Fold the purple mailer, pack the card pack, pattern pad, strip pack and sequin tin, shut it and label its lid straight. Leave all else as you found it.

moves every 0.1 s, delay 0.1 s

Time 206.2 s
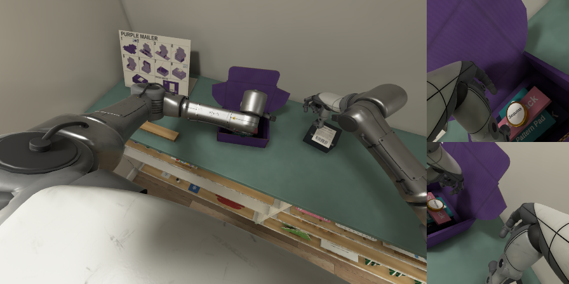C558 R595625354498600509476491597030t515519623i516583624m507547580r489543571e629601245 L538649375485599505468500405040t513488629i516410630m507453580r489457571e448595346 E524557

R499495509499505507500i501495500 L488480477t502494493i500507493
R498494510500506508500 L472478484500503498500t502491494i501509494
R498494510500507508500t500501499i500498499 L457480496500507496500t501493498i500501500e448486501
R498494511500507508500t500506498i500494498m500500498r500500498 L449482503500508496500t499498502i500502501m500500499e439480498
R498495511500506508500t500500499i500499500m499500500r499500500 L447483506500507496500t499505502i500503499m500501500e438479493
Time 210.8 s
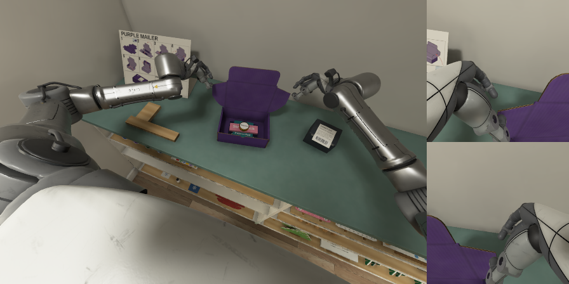C558 R586620387438575525539501592021t515525622i517577624m506547580r489543571e622598263 L499619404567574501502499400020t516475622i517424624m507453580r489456571e390583330 E524557

hold
hold
hold
R492508502t500501500i500499500 L508507499499500501500t500499500i500501500
R485516505499501500500t501504500i500496500 L515515500498500501500t501496500i501505500
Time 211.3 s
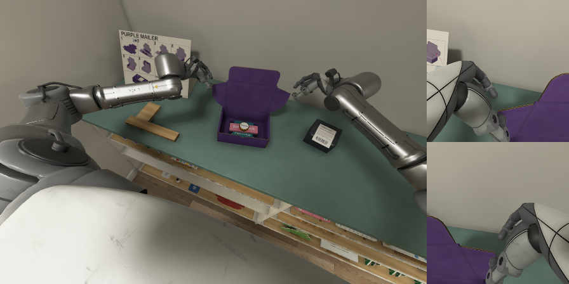C558 R586620387438574525539501592021t515525622i517577624m506547580r489543571e627590263 L500620404567574501502499400020t516475622i517424624m507453580r489456571e390583330 E524557

R485517506t501505500i500495500 L515517500t501495500
R489514504t501505500i501495500 L512514499i501505500
R492508500t501504500i501495500 L508507498t500496500i500505500
R497502498t501504500i501495500 L503502498t501496500i500505500
Rt501504500i500495500 L502501497t500496500i500505500
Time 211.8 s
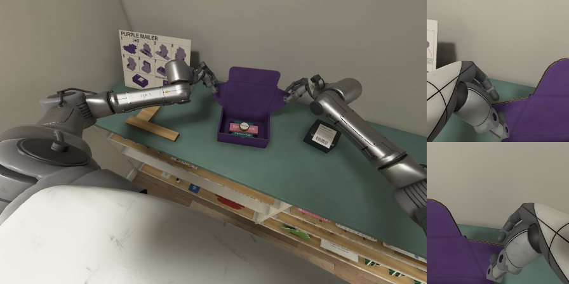C558 R580627389438575525540502592011t517531622i518570624m506547579r489543571e622595266 L506627404566575499502497400011t517469622i518431624m507453579r489456571e397590331 E524557

Rt501504500i500495500 Lt501496500i501505500
Rt501504500i500495500 Lt501496500i501505500
Rt501504500i501495500 Lt501496500i501505500
Rt501504500i501495500 Lt500496501i500505500
Rt501504501i501495500 Lt500501500i500505500
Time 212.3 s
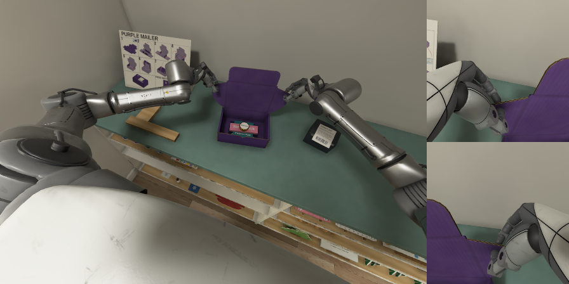C558 R580627390438575525540502592001t518538622i519562624m506547579r489543571e622595266 L506627404566575499502497400001t517463622i519439624m507453578r489456571e397590331 E524557

Rt500499500i500495500 Li501505500
Ri500495500 Lt500498499i500501499
R498500498t501503499i500498499 L502501497t501494499i501503498m500500501r500500499
R496500492502505501500t501508498i501496497m500500499r500500498 L502501491501495499500t501491498i501505497m500500497r500500497
R494500486503510502500t501511497i501494495m500500497r500500497e495521486 L501501484502490497500t501490497i501506496m500500497r500500497
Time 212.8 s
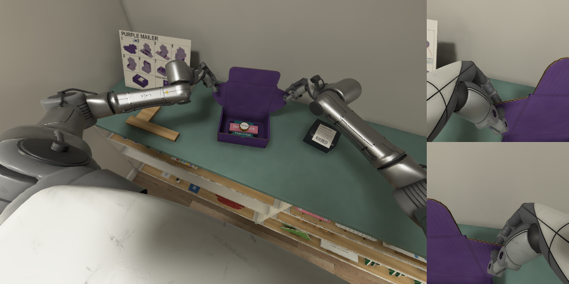C558 R580627389439575526541502591000t518538622i520557624m506547579r489543571e622596266 L506627404566575500503498400000t518462622i520443623m507453578r489456571e397590331 E524557

R492500483501512503500t501510497m500500497r500500497 L502500481500488496500t501491497m500500497r500500497
R490500485499513504500t501508497i501494497m500500497r500500497 L505500482497487496500t501493498i501506497m500500497r500500497
R487500487498513505500t500507498m500500497r500500497 L508500482497486496500t500494498m500500497r500500497
R483500487499513506500t500506498m500500497r500500497 L511500482498486496500t500494498m500500497r500500497
R480500488500513505500t500506498m500500497r500501497 L513500482498487496500t500495499m500500497r500499497e521522496
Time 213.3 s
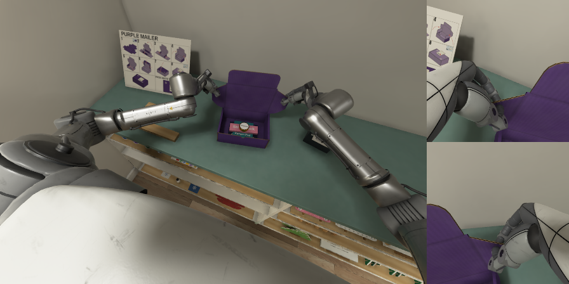C558 R576628382442571540561506579000t518543621i520558623m507548573r489543566e617607258 L506627396569571515527494404000t518458621i520443623m507452571r489456565e399602324 E524557

R480500491500513504500t500505498m500500497r500501497 L514501483498487497500
R480501493500513504500 L515501485498487496500t500495498m500499498r500499497
R480502493501513504500t500506498m500501497r500501497 L517503486500487495500t500494498
R481504493504511504500 L516505486502489495500
R482506492507509504500t500508497r500501498 L515507485504491495500t501491496m500500499r500499499
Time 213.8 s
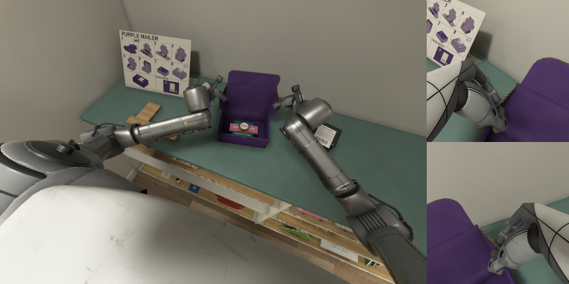C558 R569628378449566555579510561000t518540623i519561623m507548568r489545561e605620256 L512628390568566532550490414000t518461623i519439623m507451568r489455561e411615320 E524557

R485510488511507502500t501510496r500501499e476523479 L511511482509493495500e512521480
R487514484514504500500 L508514480513497495500
R489516483516500498500 L506517479515500496500
R490518484516499496500 L504519480516501498500
R491519485516499495500 L504520482517501499500
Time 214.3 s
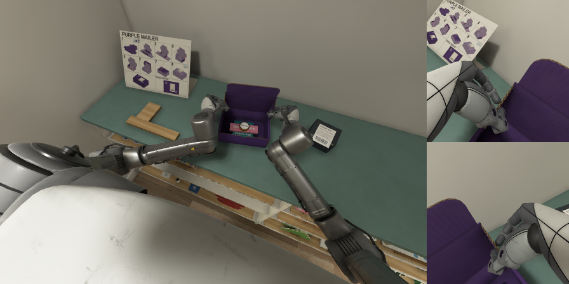C558 R565633371457551574585496552000t518539624i519562623m507549568r489546560e593633243 L513633382568551552559503419001t518462624i519438622m507451568r489454560e414626308 E524557

R492520486516499495500e469519468 L503522484516501499500e497510479
R493521487513500495500e474514474 L503523485513500501500
R493522488509501494500e479509481 L502523486511499503500
R493521489507503493500e479507486 L502522488508497504500t501491496r500499500
R494521490505504493500t501509495 L502522489506496505500
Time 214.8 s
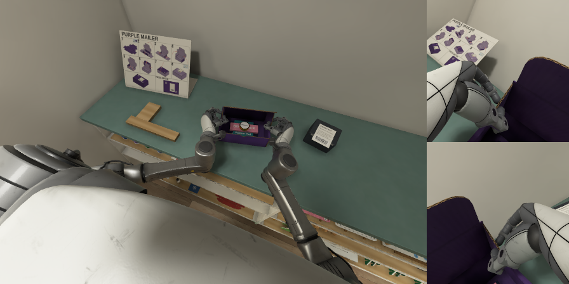C558 R564644364465537586586475545000t518540624i519563625m507549568r489546560e578642226 L511643374565537566562525426000t518461623i519437624m507451568r489454560e413632296 E524557

R494520493503505494500 L502521491505495505500
R495516495501504496500t501508496i503486494 L502517493503496504500t501492497
R496502499500499499500 L503503497500501501500
R497489503499495502500 L503490502497505498500
R498482506498493504500 L503484504496507497500
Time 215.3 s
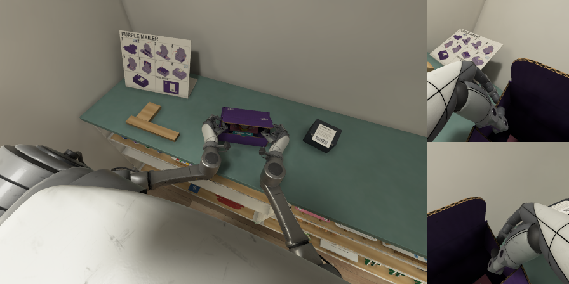C558 R563650362473536589587468539000t518540623i519563625m507549568r489546560e571644223 L511649372559536572565532431000t518461623i519437624m507451568r489453560e418636291 E524557

R498481507497493505500 L504483505496507497500
R498483506498494504500 L503484506496506497500t500492497i502514493e492492512
R498486505498495503500 L503487505496505497500t500493497i503515493
R498491503499496502500 L503491502
Rt500507497 Lt500493497
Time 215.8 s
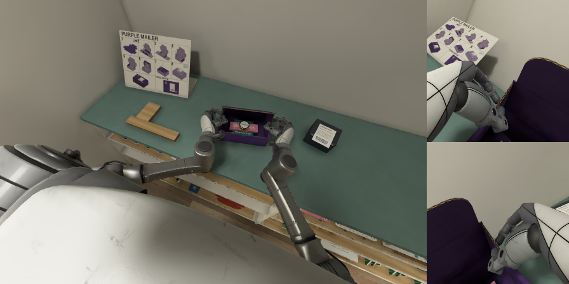C558 R564642365463538585585477547000t518540623i519564625m507549568r489546560e576643225 L511642375567538564561522424000t518460623i518437625m507451568r489453560e413632295 E524557

Lt500493497
Lt500493497i503515492
R496498500t500506498i501488495 Lt500495498i502512495
Rt500502499i500496498 Lt500498499i501504498
Rt500499500i501500500 Lt500501500i500499500
Ri501501500
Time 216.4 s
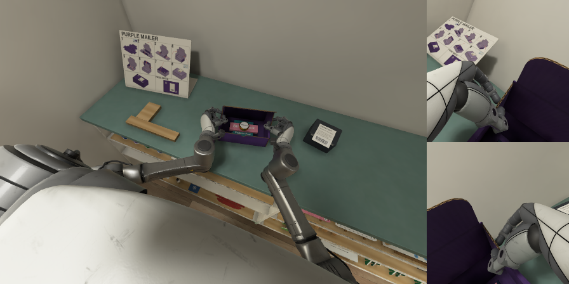C558 R564642365463538585585478548000t518540623i518564625m507549568r489546560e577642226 L511642375567538564561522424001t518461623i518436625m507451568r489453560e413632295 E524557

Rt500499500 Lt500501500
Rt500499500i500500499 Lt500501500i500501500
Rt500497500i500502500 Lt500503500i500498500
Rt499493499i499505499m500499504r500499503 Lt499506500i500495499m500501504r500501503
Rt499491499i499508498m500499506r500498506 Lt498509499i499492498m500502507r500501506
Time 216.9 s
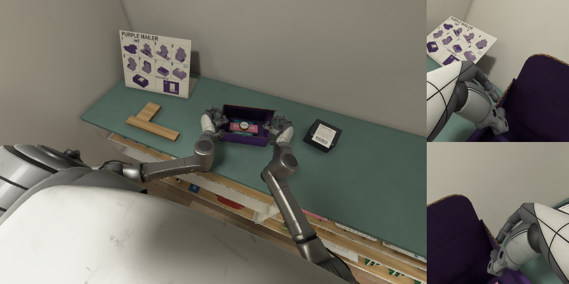C558 R563642365462538584585478548005t517537623i519568625m507549568r489546560e577642226 L512642375567538563560522423005t517463623i518432625m507451568r489453561e413632296 E524557

Rt498490499i498510498m500500506r500497507 Lt499510499i499491498m500502508r500501506
Rt498490500i498509499m500500507r500499506 Lt499510499i499491499m500500507r500501505
Rt498490500i498508500m500500506r500500505 Lt498510500i499491500m500500505r500502504
Rt499492500m500499505 Li499494500r500502504
Ri500502500r500500502 Lm500500502
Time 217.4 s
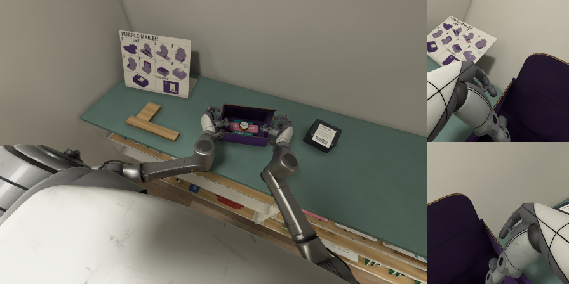C558 R563642365462538584584477548027t515522622i516582623m507547579r489544570e577642226 L512641375567538563560522423026t515478622i517419623m507453579r489456569e413632296 E524557

Lt500502500
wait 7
R500499498 L500499498
R500499495 L500499495
R499499490 L499499491
R497499482 L497499483
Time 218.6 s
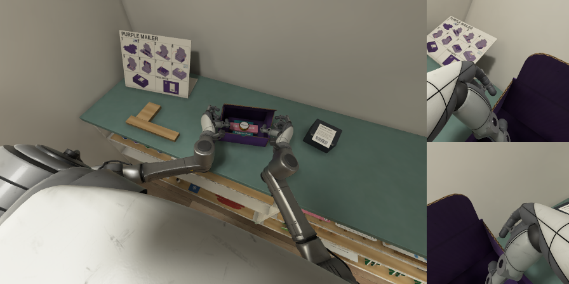C558 R563642364462538584584477548030t514518622i517583623m507547580r489544571e577642225 L512642374567538563560522423030t514481622i516417623m507453580r489457571e412632295 E524557

R497498477499500499500 L495499478499501500500
R501491478497498497500 L491498481498504501500e483494495
R506484483494495494500 L487498488496507502500e474487501
R511480489490492492500 L483498498493511502500e468482501
R513477491488491490500 L480497505491513503500e464477501
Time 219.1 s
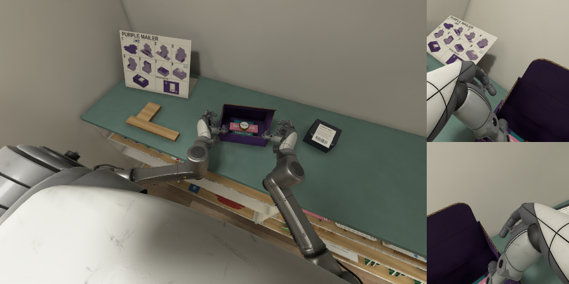C558 R563638355461544581582476552030t514518622i517583623m507547580r489544571e585641219 L508641366570541558555520419030t514481622i516417623m507453580r489457571e405630292 E524557

R513475492488490489500 L482497506490514503500e465471510
R513474492488490489500 L487499507490515503500
R510474495488490489500e554457526 L496503510490515503500
R506472499488490489500e546454532 L505507512490514503500
R501471505487491489500e536453540 L511511514490514504500
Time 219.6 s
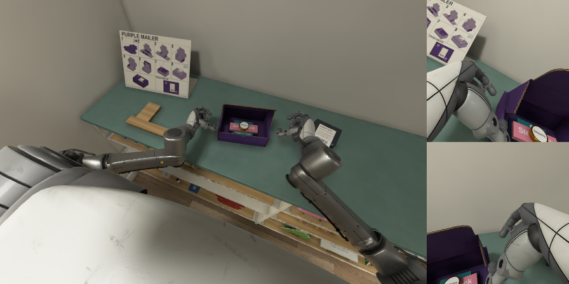C558 R569626350459568561566475571030t514518622i517583623m507547580r489544571e617622228 L501642369580553528530506405030t514481622i516417623m507453580r489457571e388614299 E524557

R496469510487491489500 L515512515490515504500
R492467513488490489500 L516513515490515504500
R489466515488490489500 L514511514491513503500
R489467515487491489500 L508506509495508502500
R489467515488491489500
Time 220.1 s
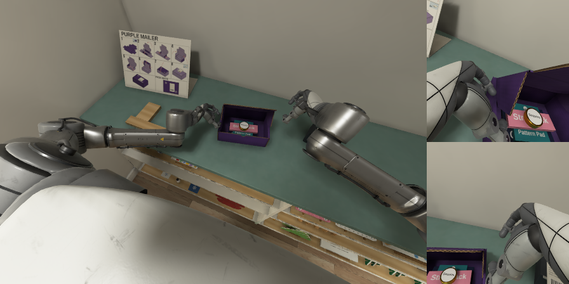C558 R567611355467587536547482587030t514518622i517583623m507547580r489544571e630597251 L509649375580560496504489401030t514481622i516417623m507453580r489457571e390601318 E524557

R487469515488490489500e496451545
R485473516488490489500e490452544
R479481521488491489500
R473490526488491489500
R465500530488491489500
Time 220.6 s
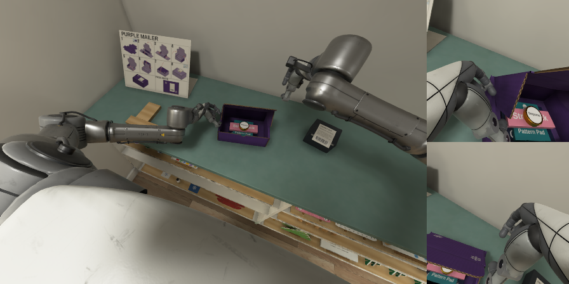C558 R560597364482598509528496596030t514518622i517583623m507547580r489544571e626572276 L509650376579561494501488401030t514481622i516417623m507453580r489457571e391599320 E524557

R461509532490491490500
R466516529493493493500
R475520524496496495500
R484523519
R490523515501500500500
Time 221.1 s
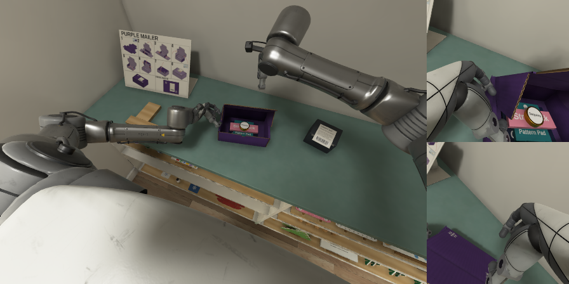C558 R543603379499599489514511598030t514518622i517583623m507547580r489544571e604564296 L510650376579561494502488401030t514481622i516417623m507453580r489457571e391599319 E524557

R495515509
hold
hold
hold
hold
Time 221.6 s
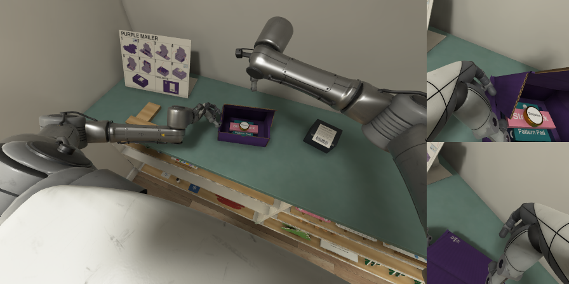C558 R540609384499599490514510598030t514518622i517583623m507547580r489544571e598567299 L510650376579561494501488401030t514481622i516417623m507453580r489457571e391599319 E524557

R501500498500500500500t499498503i500504504m500500504r500500501
Rt498491509i502513510m499503521r500498514
Rt496480511i503523511m498525544r499511542
Rt496477507i505520507m500557547r498542556
Rt497482501i506513501m501554530r499568541
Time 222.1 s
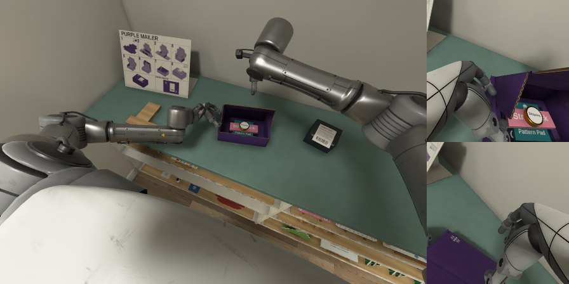C558 R540610384499599490514510598062t511504633i519603635m505560617r488546603e598567299 L510650376579561494501488401030t514481622i516417623m507453580r489457571e391599320 E524557

Rt499491499i505506499m502538509r501549517
Rm501517500r501524501
Rt500498500m500508500r501511499
Rr500509499
hold
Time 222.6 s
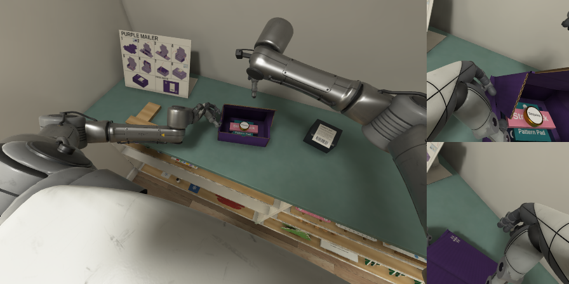C558 R540610384499599490514510598104t509490633i524612634m507612635r489610632e598567299 L510650376579561494501488401030t514481622i516417623m507453580r489457571e391599320 E524557

R500500497t501505501i500495501m500498500r500498500e499498501 L501500499
R499506491500499500500t501508501i500491501m500494500r500493500e503502498 L505506499
R499511485t502510501i500489501m500491500r500490500 L508511500500499500500
R499512485t502510500i500490500m500490500r500490500 L506511499
R499511486t502510500i500490500m500489500r500490500 L502508499
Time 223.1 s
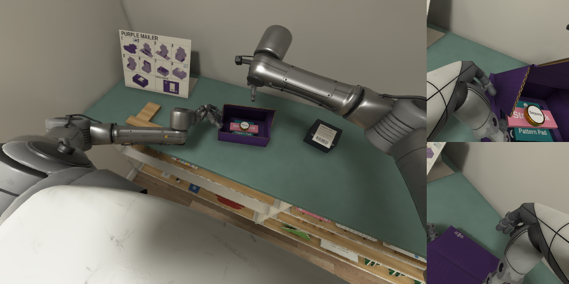C558 R539613380499599490513510599088t510499634i524602636m506605635r489604631e600568297 L512653376579561494502488401030t514481622i516417623m507453580r489457571e393602319 E524557

R498513482502500500500t502509500i500491500m500489500r500490500 L500506499i500501501
R497515478504500500500t501504500i500496500m500495500r500496500 L500507498
R497518477504500500500t501503500i500497500m500495500r500495500 Li499499502
R498519479504500500500t500502500m500499500 Li498498502
R498517483505500500500t500511500i500493500m500496500
